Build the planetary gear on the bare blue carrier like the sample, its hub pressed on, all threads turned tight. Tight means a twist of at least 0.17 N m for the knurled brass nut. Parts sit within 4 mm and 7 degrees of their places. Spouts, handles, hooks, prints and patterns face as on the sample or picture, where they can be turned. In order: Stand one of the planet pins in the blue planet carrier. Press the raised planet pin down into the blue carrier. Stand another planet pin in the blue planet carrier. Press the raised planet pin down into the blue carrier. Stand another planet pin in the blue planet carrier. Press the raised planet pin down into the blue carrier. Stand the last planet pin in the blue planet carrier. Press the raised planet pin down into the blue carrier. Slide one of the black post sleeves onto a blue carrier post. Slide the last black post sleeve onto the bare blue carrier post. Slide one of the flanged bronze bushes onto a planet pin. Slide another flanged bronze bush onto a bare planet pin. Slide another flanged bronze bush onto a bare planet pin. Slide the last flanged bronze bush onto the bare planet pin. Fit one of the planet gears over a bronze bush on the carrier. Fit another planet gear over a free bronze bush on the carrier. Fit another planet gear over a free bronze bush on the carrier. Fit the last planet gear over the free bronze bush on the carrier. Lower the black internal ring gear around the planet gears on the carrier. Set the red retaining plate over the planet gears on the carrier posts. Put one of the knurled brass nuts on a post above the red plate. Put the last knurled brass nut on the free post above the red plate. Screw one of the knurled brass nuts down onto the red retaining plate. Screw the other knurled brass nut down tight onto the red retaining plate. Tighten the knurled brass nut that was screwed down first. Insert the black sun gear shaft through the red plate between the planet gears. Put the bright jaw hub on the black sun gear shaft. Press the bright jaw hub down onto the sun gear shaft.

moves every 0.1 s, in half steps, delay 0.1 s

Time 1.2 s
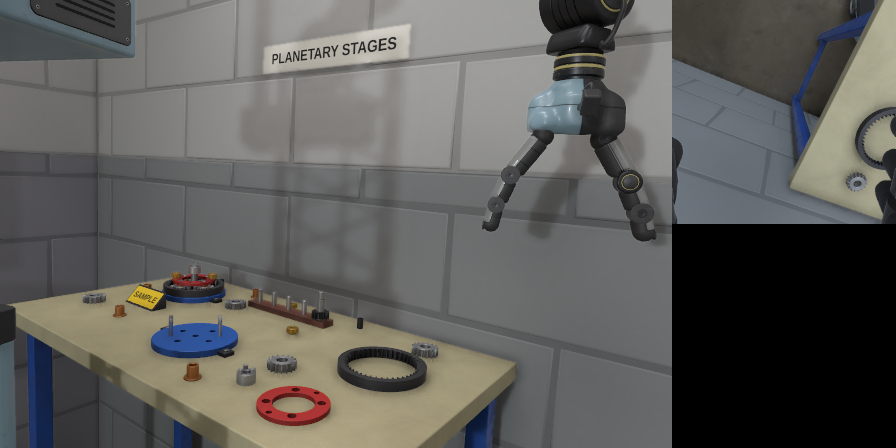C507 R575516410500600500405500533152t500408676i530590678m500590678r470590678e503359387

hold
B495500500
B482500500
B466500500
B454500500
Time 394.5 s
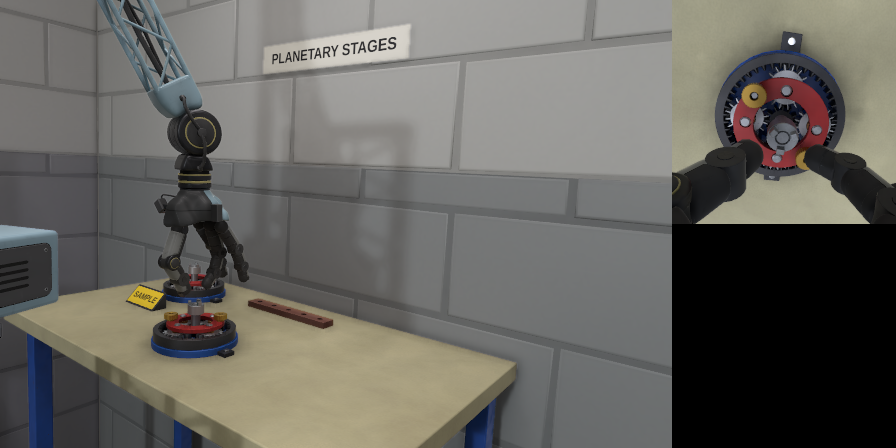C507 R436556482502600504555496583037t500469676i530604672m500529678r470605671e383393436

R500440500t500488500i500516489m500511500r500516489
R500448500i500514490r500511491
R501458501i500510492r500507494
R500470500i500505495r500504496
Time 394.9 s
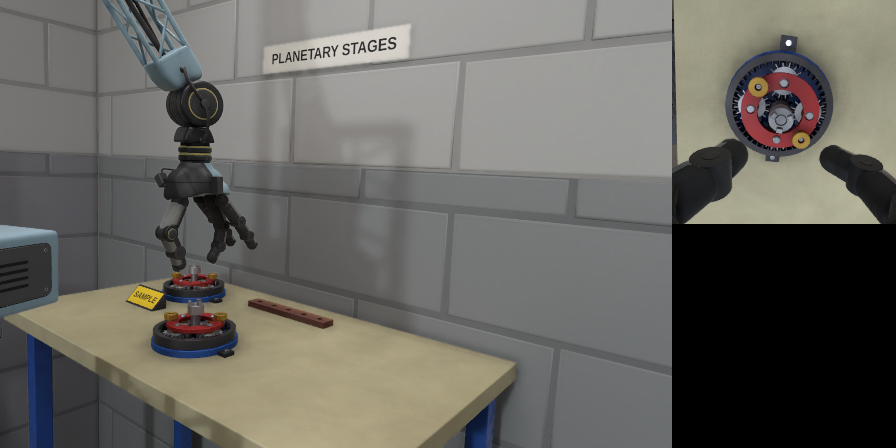C507 R436545483502600504555496583058t500458676i530623659m500540678r470622659e380388427

R500480500i500502498
R500490500i500503497
Ri500503497r500501499
Ri500505496
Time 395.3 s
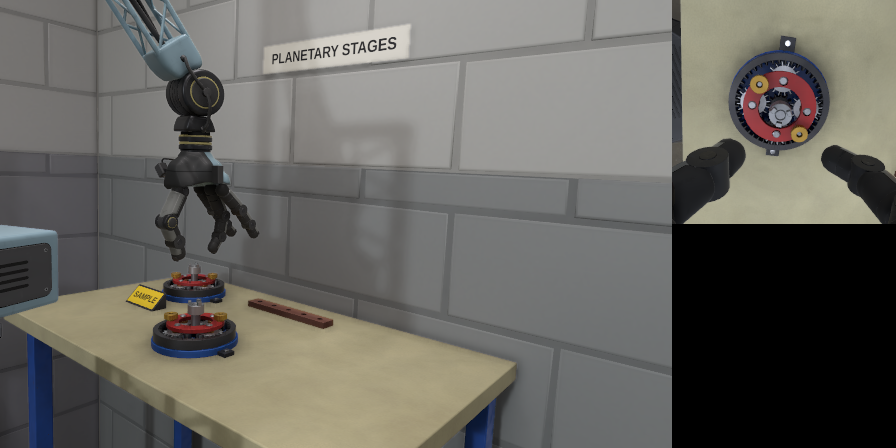C507 R436542483502600503555496583060t500457676i530620661m500540678r470624657e379387425

Ri500503497
hold
Ri500505496
Ri500503497
R500502500
Ri500505496
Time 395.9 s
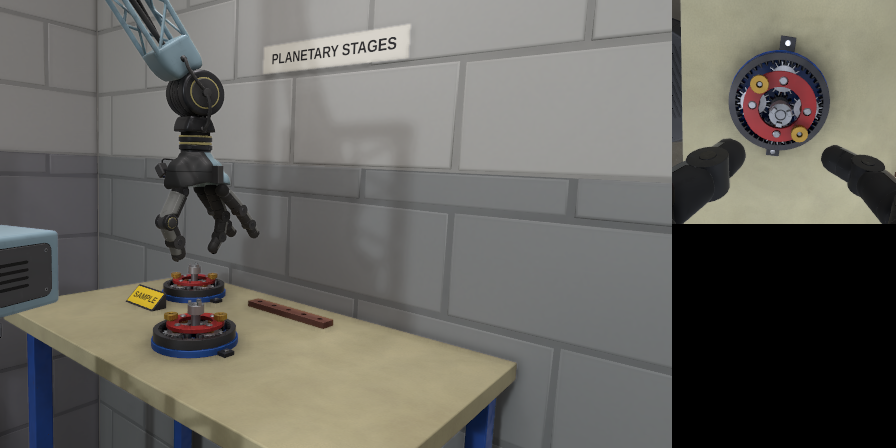C507 R436542482502600503555496583060t500457676i530620661m500540678r470624657e379387425

Ri500505496
hold
Ri500503497
hold
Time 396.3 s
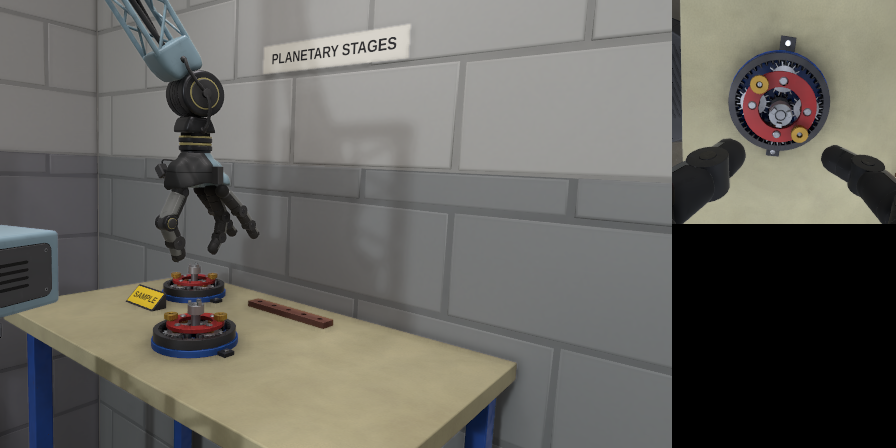C507 R436543483502600503555496583060t500457676i530623659m500540678r470624657e379387426

hold
hold
hold
hold
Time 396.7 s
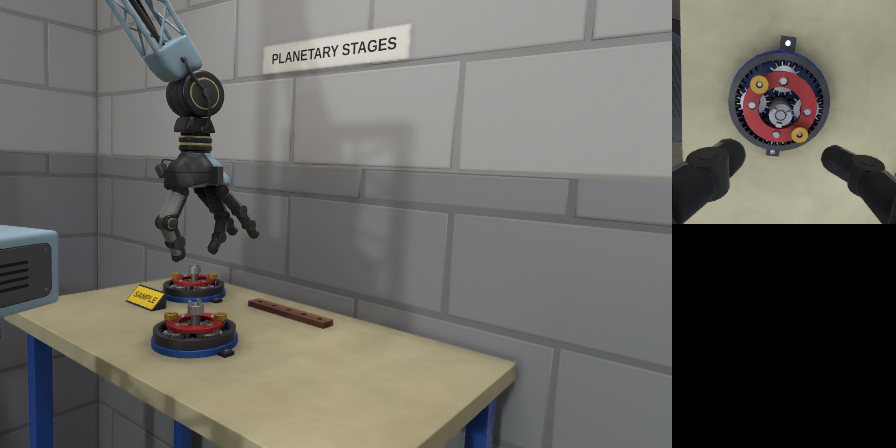C507 R436543483502600503555496583060t500457676i530624657m500540678r470624657e379387426

hold
hold
hold
hold
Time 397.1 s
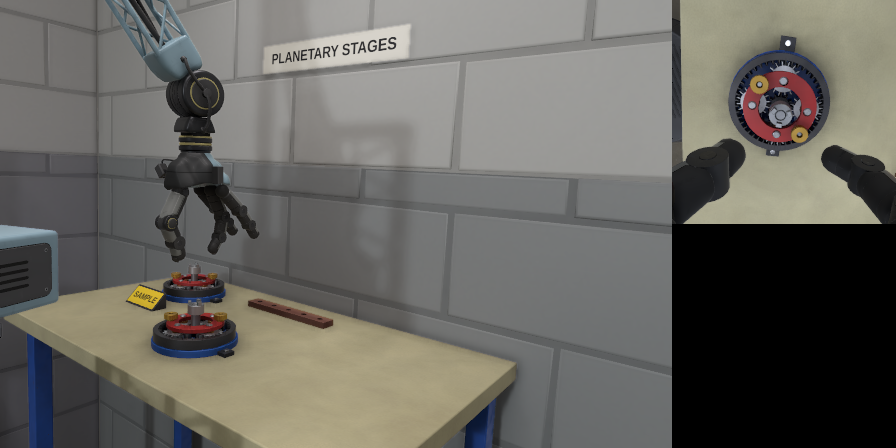C507 R436543483502600503555496583060t500457676i530624657m500540678r470624657e379387426

done
